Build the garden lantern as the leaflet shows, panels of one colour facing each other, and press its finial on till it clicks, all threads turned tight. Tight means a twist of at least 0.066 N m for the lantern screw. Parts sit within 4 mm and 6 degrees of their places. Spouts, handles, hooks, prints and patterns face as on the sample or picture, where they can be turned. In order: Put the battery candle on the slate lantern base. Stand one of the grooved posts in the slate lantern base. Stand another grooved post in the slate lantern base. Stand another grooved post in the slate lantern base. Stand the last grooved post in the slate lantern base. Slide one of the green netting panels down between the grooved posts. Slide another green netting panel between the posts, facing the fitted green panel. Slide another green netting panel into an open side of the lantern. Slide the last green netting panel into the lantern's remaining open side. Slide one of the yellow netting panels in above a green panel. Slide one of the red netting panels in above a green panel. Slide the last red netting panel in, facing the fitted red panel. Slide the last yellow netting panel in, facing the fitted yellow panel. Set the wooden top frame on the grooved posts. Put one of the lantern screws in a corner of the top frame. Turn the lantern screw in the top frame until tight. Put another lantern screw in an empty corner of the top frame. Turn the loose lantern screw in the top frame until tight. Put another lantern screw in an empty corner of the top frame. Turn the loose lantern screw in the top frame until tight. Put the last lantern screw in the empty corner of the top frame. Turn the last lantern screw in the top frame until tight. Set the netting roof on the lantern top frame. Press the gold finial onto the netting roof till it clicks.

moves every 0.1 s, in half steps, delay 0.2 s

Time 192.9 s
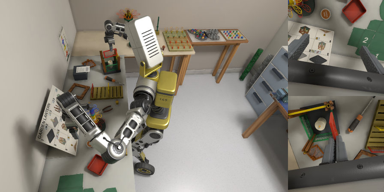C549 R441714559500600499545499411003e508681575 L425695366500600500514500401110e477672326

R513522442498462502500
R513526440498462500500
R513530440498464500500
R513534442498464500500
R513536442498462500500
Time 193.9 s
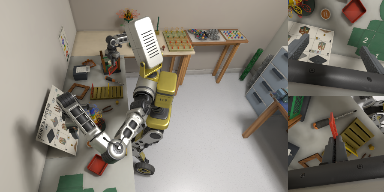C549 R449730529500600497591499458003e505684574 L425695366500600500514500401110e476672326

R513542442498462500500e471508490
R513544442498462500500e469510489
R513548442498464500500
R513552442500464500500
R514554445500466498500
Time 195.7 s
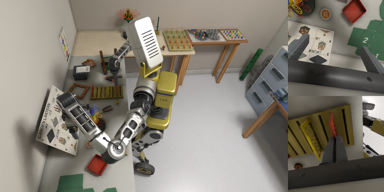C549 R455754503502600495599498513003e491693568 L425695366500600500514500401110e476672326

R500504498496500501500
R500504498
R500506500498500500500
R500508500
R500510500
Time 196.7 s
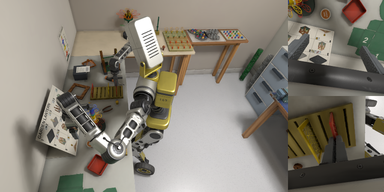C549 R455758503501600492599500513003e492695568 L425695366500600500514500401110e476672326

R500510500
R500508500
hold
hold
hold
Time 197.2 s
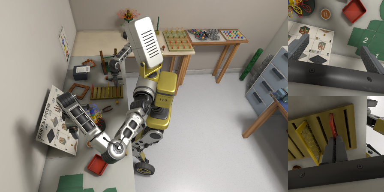C549 R454761503501600492599500513003e492696568 L425695366500600500514500401110e476672326

R500500500500500500530
hold
hold
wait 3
R500478502
R501454506
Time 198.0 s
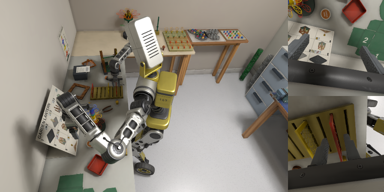C549 R454761503501600492599500513033e492696568 L425695366500600500514500401110e476672326

R501438531502498502500
R499434560502496502500
R500438582502492500500
R501446592504490499500
R502454598504492501500e567476522
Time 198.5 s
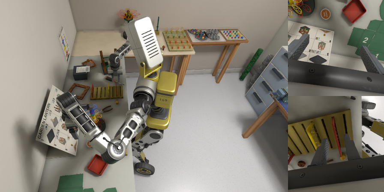C549 R454747512501600493599501515033e501690573 L425695366500600500514500401110e476672326

R500458600504492501500e565480516
R501460602504490501500
R501462602504490499500
R501466602504490501500
R501468602504490501500
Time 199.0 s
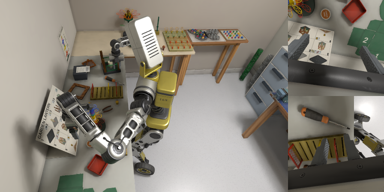C549 R455735539500600496597500524033e518685577 L425695366500600500514500401110e476672326

R499474603504492501500
R500484598504492501500
R501502576504492501500
R501516549
R500516525
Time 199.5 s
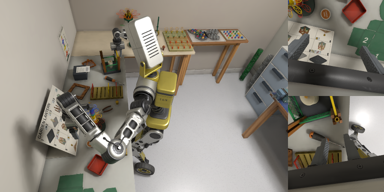C549 R455728566500600499595500531033e525685577 L425695366500600500514500401110e476672326

hold
hold
hold
hold
R498512498500498500500
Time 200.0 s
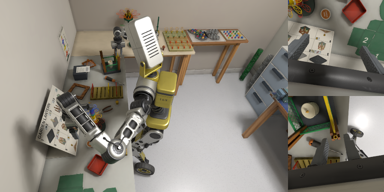C549 R455730570500600500595500533033e526686577 L425695366500600500514500401110e476672326

R497526497
R497534497
R500534500
R500534502
R500530500
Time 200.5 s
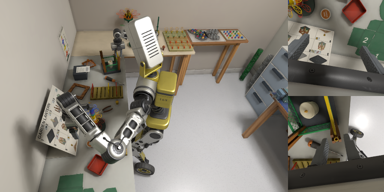C549 R454737570500600500594500534033e526686577 L425695366500600500514500401110e476672326

R500518500
hold
hold
hold
R500500500500500500477
hold
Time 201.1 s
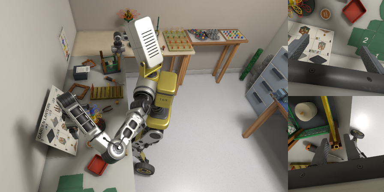C549 R454741570500600500594500534033e526687577 L425695366500600500514500401110e476672326

hold
hold
hold
hold
R502500500
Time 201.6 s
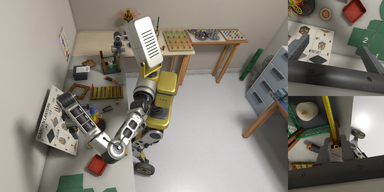C549 R454741570498600500594502534021e527687577 L425695366500600500514500401110e476672326

R498500498
R494500499503500493500
R492500500
R494502499
R498508500
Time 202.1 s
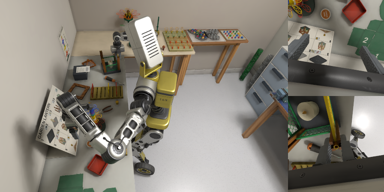C549 R452741569500600500594500534020e524687577 L425695366500600500514500401110e476672326

R500512500
R500516502
R500520502
R500524502
R502526502
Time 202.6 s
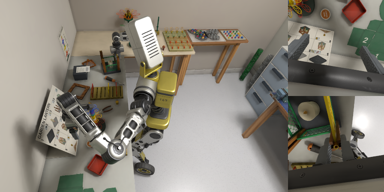C549 R452741569500600500594500533020e523687577 L425695365500600500514501401110e476672326

hold
hold
R502514502
R502504502
R502502502
hold
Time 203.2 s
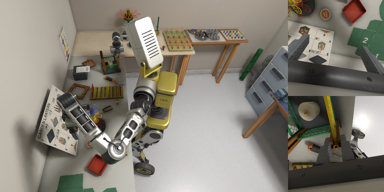C549 R452741569500600500594500534020e524688577 L425695365500600500514500401110e476672326

hold
hold
R502502502502500498514
hold
R500500500500500498500
hold
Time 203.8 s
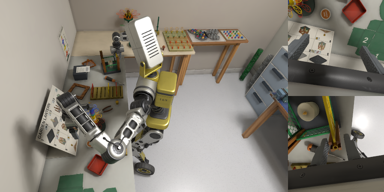C549 R452742570501600501594499533034e524687577 L425695366500600500514500401110e476672326

hold
hold
R498476500
R498452502
R494436518e492484500 Le500502500
R486432538
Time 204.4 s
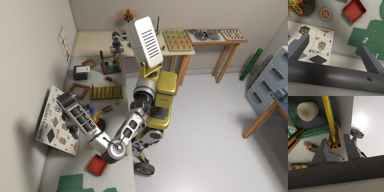C549 R452738570501600500594499533034e523687577 L425695366500600500514500401110e476672326

R476446567
R469470589500500502500
R466492600
R469506595500500502500
R477524569
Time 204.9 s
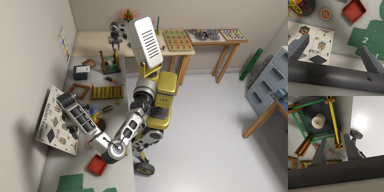C549 R445725589500600500594500533034e515684576 L425695366500600500514500401110e476672326

R487536540
R494528518
hold
hold
hold
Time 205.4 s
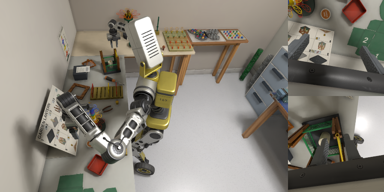C549 R442730599500600500594500533034e509685575 L425695366500600500514500401110e476672326

R502514502
R505528503
R505534503
R502534502
R500534500
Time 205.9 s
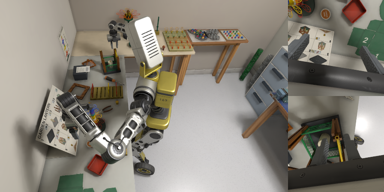C549 R443734599500600500594500533034e511686575 L425695366500600500514500401110e476672326

R500530500
R500518500
hold
hold
hold
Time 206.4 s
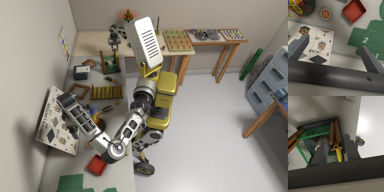C549 R443741599500600500594500533034e511688575 L425695366500600500514500401110e476672326

R498498500500500500476
hold
R500500500
R502500500500502500500
hold
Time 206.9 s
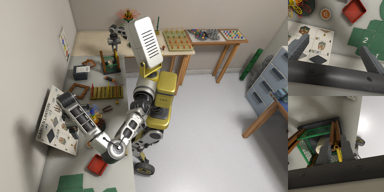C549 R442741599500600500594500533020e511688575 L425695366500600500514500401110e476672326

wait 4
R502500502
hold
hold
R502500498e498492500
R497500497500498498500
R495502495
R497506495
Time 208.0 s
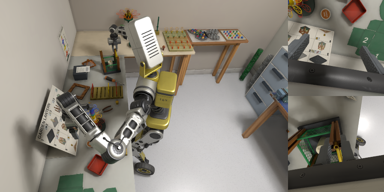C549 R442741599499600500595501533020e511687575 L425695366500600500514500401110e477672326

R499510496500500498500
R500516498
R500520498
R500524500
R502526500
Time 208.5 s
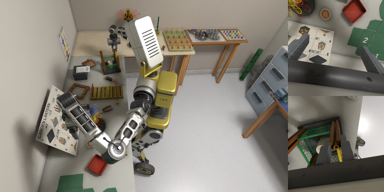C549 R442741598500600501594500533020e510687575 L425695365500600500514501401110e477672326

hold
hold
R502514500
R502504500
R502502500
hold
